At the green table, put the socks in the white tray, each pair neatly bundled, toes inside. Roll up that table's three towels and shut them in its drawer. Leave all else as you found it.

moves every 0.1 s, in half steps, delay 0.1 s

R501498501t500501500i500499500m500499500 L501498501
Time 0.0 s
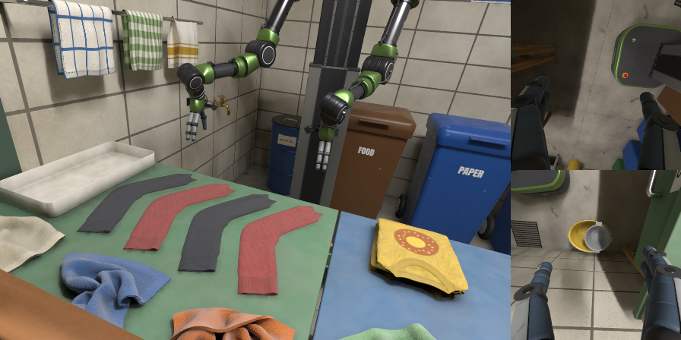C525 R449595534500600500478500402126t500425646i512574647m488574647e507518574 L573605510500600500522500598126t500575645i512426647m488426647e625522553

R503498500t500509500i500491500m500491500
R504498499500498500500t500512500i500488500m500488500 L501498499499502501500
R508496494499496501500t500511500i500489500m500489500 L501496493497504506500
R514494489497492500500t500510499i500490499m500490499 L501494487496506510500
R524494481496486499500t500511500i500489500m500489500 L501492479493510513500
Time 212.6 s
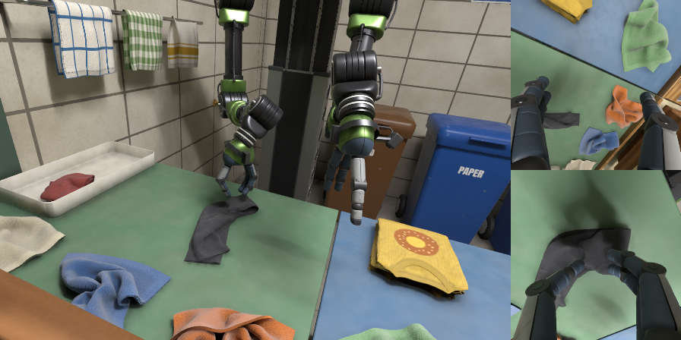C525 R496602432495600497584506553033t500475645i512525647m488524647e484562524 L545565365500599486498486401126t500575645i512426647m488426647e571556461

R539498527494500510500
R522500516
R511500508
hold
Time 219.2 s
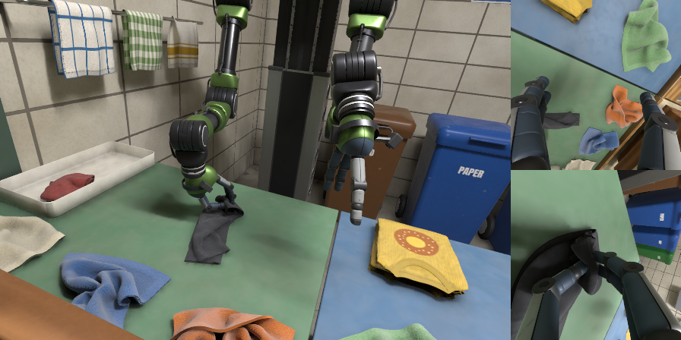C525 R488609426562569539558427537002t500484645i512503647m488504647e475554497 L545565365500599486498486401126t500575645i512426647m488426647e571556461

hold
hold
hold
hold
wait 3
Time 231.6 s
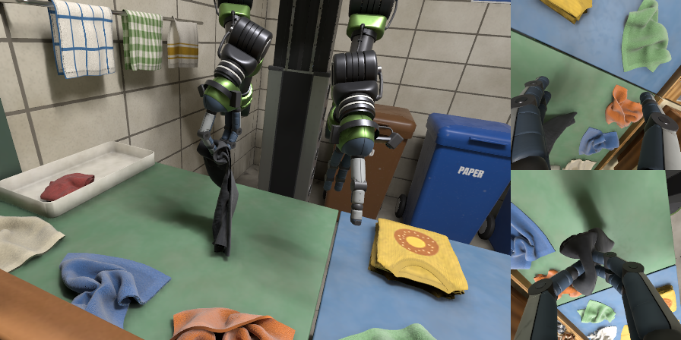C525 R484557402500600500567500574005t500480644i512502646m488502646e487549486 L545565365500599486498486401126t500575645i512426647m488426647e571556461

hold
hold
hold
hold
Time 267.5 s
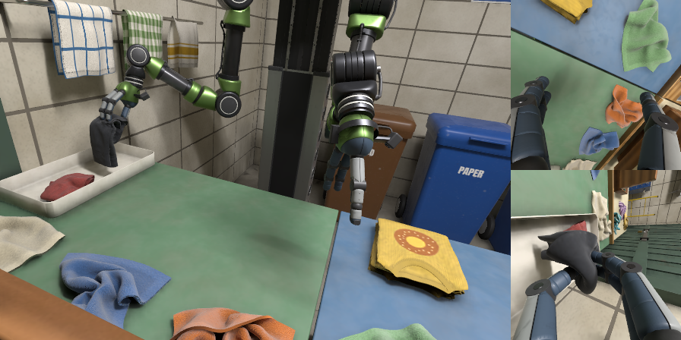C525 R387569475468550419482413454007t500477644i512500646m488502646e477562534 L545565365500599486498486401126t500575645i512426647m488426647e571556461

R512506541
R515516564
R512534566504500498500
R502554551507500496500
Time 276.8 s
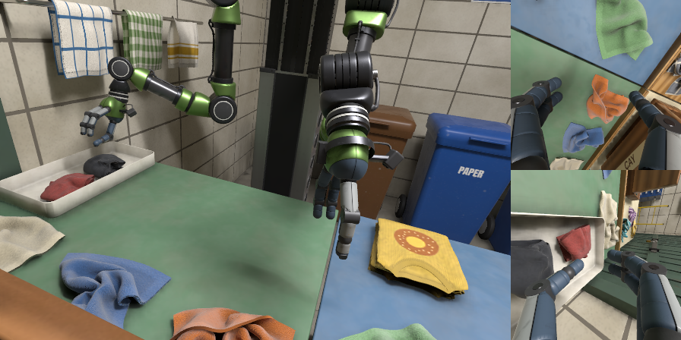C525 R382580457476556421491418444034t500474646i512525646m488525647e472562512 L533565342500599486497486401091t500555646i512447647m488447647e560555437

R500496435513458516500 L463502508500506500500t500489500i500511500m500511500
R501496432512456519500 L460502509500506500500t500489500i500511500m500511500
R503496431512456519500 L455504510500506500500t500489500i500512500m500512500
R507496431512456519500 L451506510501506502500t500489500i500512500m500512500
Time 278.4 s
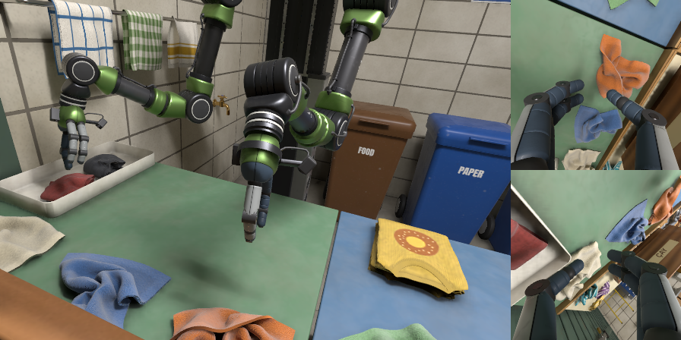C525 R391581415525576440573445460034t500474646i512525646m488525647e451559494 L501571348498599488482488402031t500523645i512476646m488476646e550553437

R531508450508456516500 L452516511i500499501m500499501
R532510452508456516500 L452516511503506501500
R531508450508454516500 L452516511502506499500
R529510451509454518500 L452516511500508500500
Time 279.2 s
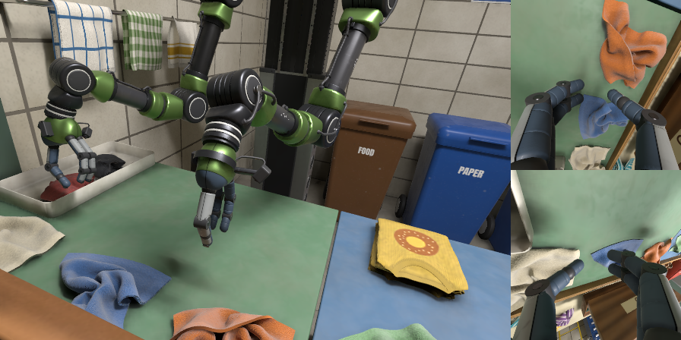C525 R400585400534587464593463498034t500474646i512525646m488525647e449556484 L485578351498599490475490404034t500526646i512475647m488475647e544551436

R525510453507456521500 L455524512503506501500
R526512455507456521500 L455528512502506499500
R526512455505456522500 L456528511502506499500
R524512456505456522500 L456530511502506499500
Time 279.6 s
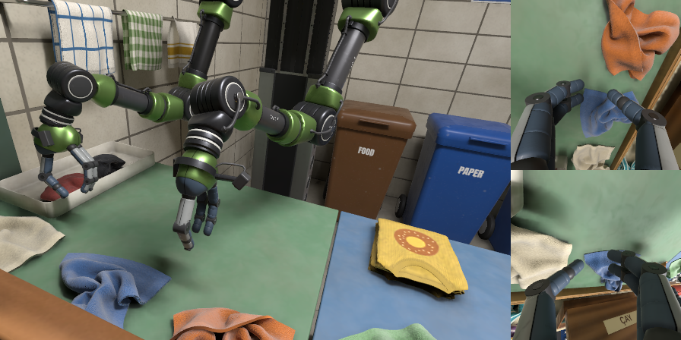C525 R404588392531592475594474520034t500474646i512525646m488525647e450554479 L477582353498600492472491404034t500526646i512475647m488475647e540549436

R522512455505456522500 L456530511501506502500
R522512455505456522500 L458532510503506501500
R522514455504456525500 L458534510503508501500
R523514457504456525500 L460534509
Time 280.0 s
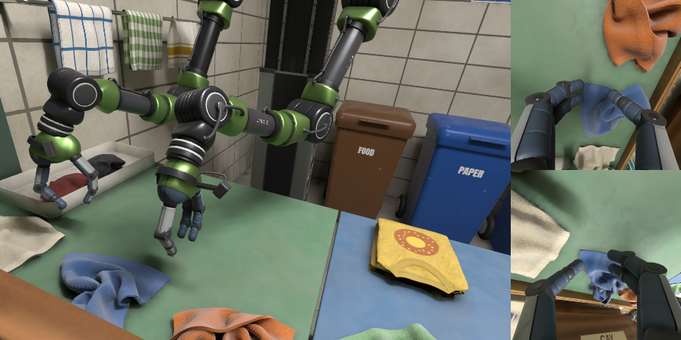C525 R407590385524596485589484542034t500474646i512525646m488525647e451552474 L469587355498600493469492405034t500526646i512475647m488475647e537547435

R523514457504456525500 L463532510502506499500
R523516457504456525500 L465530511
R521516458504458525500 L469526509500504500500
R519518459501458524500 L472524508500504500500
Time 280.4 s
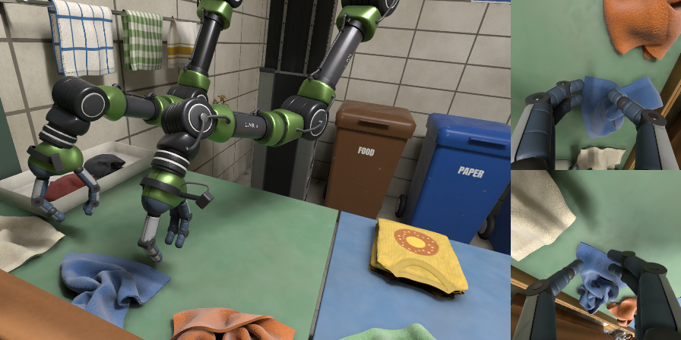C525 R410593378513599493577494563034t500474646i512525646m488525647e453551471 L463593356498600494466494406034t500526646i512475647m488475647e533545434

R519516463500462522500 L479520507501504502500
R517516468501466520500 L483516506
R514512475500472518500 L487512505
R512510480500478513500 L491508505500502500500
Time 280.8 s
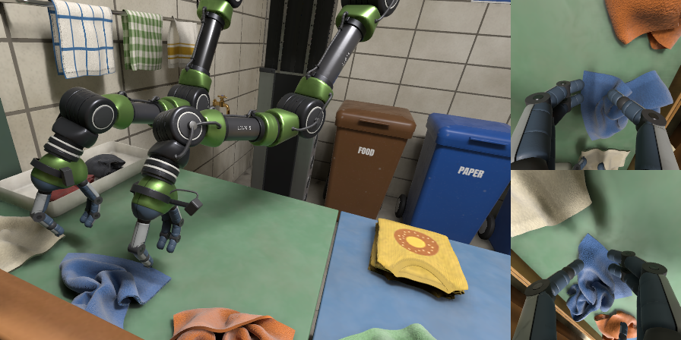C525 R413596372502600495563502578034t500474646i512525646m488525647e454550468 L459596357498600495464494407034t500526646i512475647m488475647e532544434

R507506487500486509500 L495506503
R505502493500492504500
hold
hold
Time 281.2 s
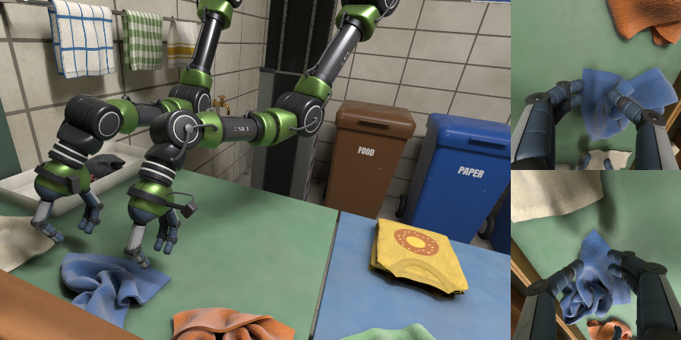C525 R413597370497600496556505583034t500474646i512525646m488525647e455550468 L458597357498600495463494407034t500526646i512475647m488475647e531544434

R503498501
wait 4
R503498501
L504498503
hold
hold
L503498501
hold
hold
R502504504t500502500i500499500m500498500 L503504501502500499500t500499500i500501500m500501500
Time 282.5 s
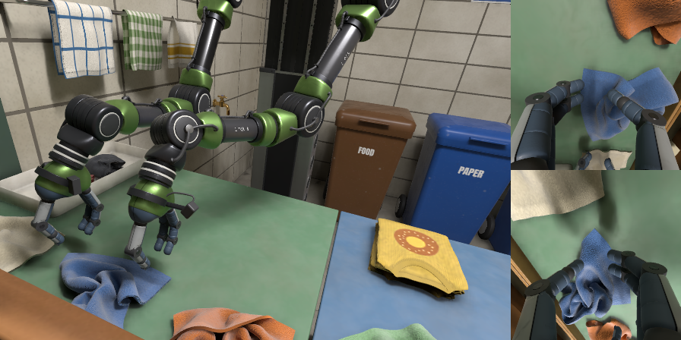C525 R414597369497600496556505583034t500474646i512525646m488525647e455550468 L458597357498600495463494407034t500526646i512475647m488475647e531544434

R502512504t500506498i500496499m500496499 L503512501
R500526504502500499500t500502500i500499500m500498500 L502526499
R500538504504500498500t500506498i500496499m500495499 L502538499504500498500
R500546504t500501500i500499500m500499500 L500546500
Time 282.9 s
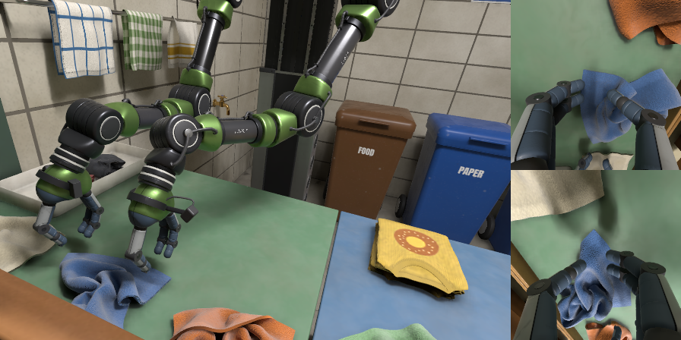C525 R413601370498600496556504583028t500478645i512523646m488522646e455550468 L458601357499600496463496407032t500525646i512476647m488476647e531543433

R500550504504500498500t500499501i500500501 L500550500504500500500
R499550503504500498500i500501501m500501501 L501550502504500500500
R501548502504500498500 L503548501504500500500
R501538502504500498500t500499500m500501500 L503540501504500498500
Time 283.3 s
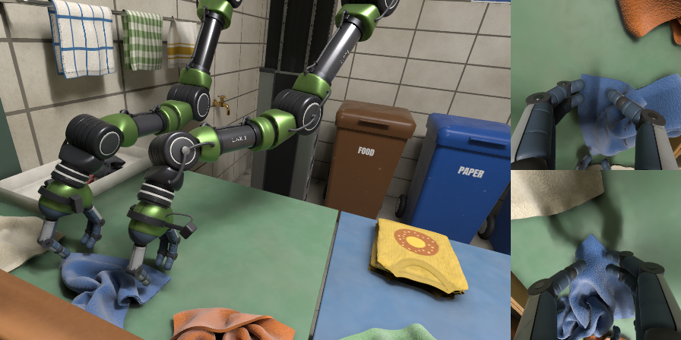C525 R413609370499600499556501583028t500477646i512523647m488522647e454549467 L458609357499600499463498407032t500525646i512476647m488476647e529542431

R501528502 L503530501
R501516502
hold
hold
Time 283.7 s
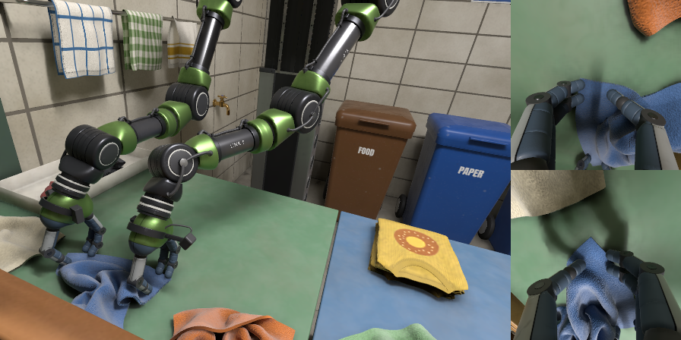C525 R413613370500600500556500583029t500477645i512523647m488522646e454549466 L458613357500600499463500407032t500525646i512476647m488476647e528540430

hold
Lt500501500
hold
Rt500505500i500495500m500496500 Lt500495500i500506500m500506500
hold
Ri500495500m500496500
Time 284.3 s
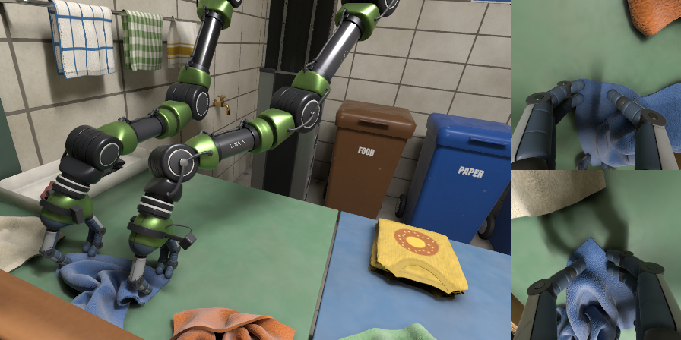C525 R413613370500600500556500583025t500479645i512521647m488521646e454549466 L458613357500600499463500407028t500523645i512478647m488478647e528540430

Rt500505500i500495500m500496500 Lt500495500i500506500m500505500
Rt500505500i500495500m500496500 Lt500495500i500505500m500505500
Ri500494500m500496500 Lt500495500i500505500m500505500
Rt500505500i500494499m500496500 Lt500495500i500506500m500505500
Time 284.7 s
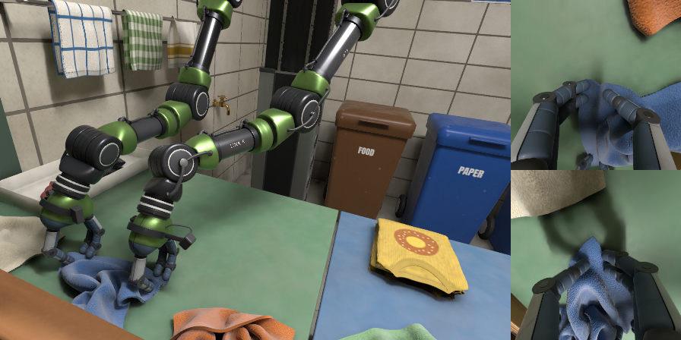C525 R413613370500600500556500583014t500484645i512515647m488517646e454549466 L458613357500600499463499407016t500517645i512485647m488484647e528540430

Rt500505500i500494499m500496500 Lt500495500i500505500m500505500
Ri500495500m500496500 Lt500495500i500505500m500505500
Rt500505500i500495500m500496500 Lt500495500i500506500m500505500
Rt500505500i500496500m500496500 Lt500495500i500506500m500505500
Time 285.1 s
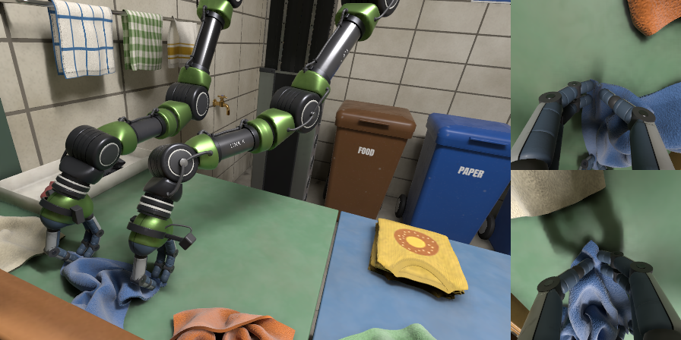C525 R413613370500600500556500583004t500489645i512509647m488512646e454549466 L458613357500600499463499407005t500512645i512490647m488489647e528540430

Rt500505500i500495500m500496500 Lt500495500i500506500m500505500
Rt500505500i500494500m500495500 Lt500494500i500507500m500506500
Rt500506499i500493499m500495500 Lt500499499i500508499m500506499
Rt500501499i500497499m500495500 L504504503i500504498m500508499
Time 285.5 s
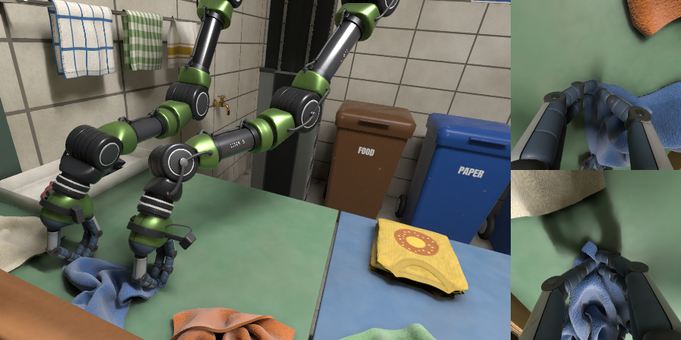C525 R413613370500600500556501583000t500492647i512508648m488508647e454549466 L458613357500600499463499407000t500510647i512493649m488492648e528540430

Rm500495500 Lt500493497i500507497m500505498
Rm500495500 Lt500488496i500509496m500507497
Rt500503498i500496498m500499499 Lt500484494i500512495m500509495
Rt500507497i500493497m500497498 Lt500484493m500510495
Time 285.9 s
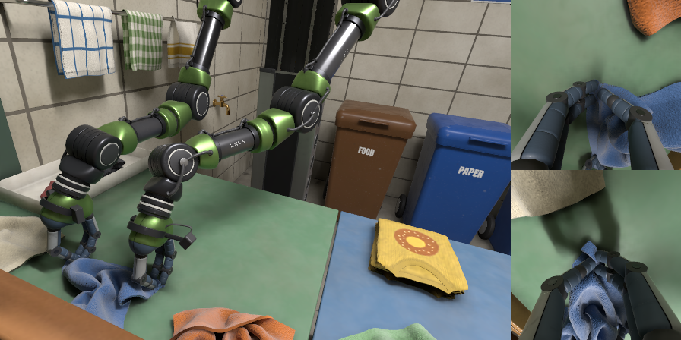C525 R413613370500600500556500583000t500491646i512507648m488504647e454549466 L458613357500600499463499407000t500510647i512494648m488494648e528540430

Rt500511496i500490496m500495497
Rt500513494i500488495m500493496
Rm500494497
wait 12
R504492503 L505496504
R505482506498500501500 L506484508498500501500
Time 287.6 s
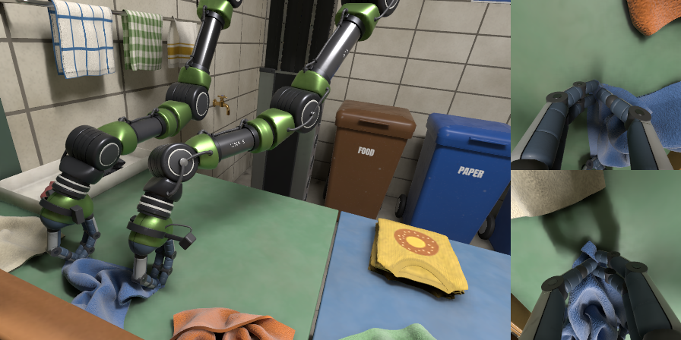C525 R413613370500600500556500583000t500493645i512507648m488501645e454549466 L458613357500600499463499407000t500510646i512495648m488494647e528540430

R508460512495500503500 L509464513495500503500
R512440519491500505500 L511442517491500505500
R516426523488500508500 L513426520489500506500
R520422526488500508500 L516420523487500505500
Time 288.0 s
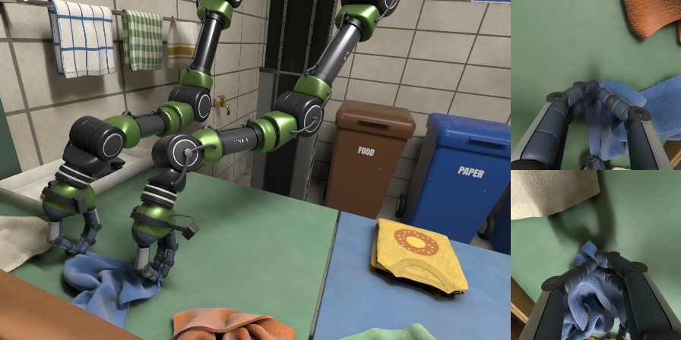C525 R414605372498600496556505583000t500493645i512507648m488501645e456552471 L459605359498600495463495407000t500510646i512495648m488494647e532545435

R523422527488500508500 L519420524487500505500
R524422528490500507500 L521422523487500505500
R525424530490500507500 L523426522488500504500
R525428530490500507500 L523428522488500504500
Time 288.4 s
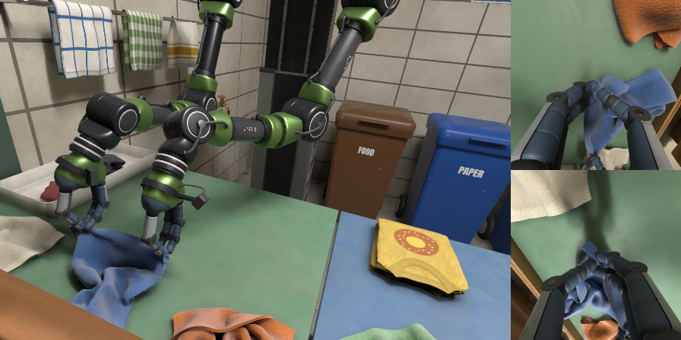C525 R418593376493599490555512582000t500493645i512507648m488501645e459555477 L462593362495599488463487408000t500510646i512495648m488494647e537550440

R522442525492500506500 L521442519491500505500
R517458520 L516458514
R511476512496500502500 L511476508496500502500
R505488506
